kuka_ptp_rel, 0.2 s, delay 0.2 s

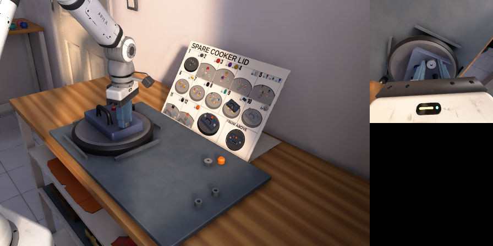R joints -1 27 109 0 44 83, 558 11 98, 0 1 -100, -99 -13 0, 31. Torso joints 502. Base. Camera -113 -517 557, 79 38 -48, 45 -89 3

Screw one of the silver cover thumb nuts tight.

PTP_REL {A1 -0.06, A2 -0.23, A3 0.34, A4 -0.06, A5 -0.45, A6 -25.00}
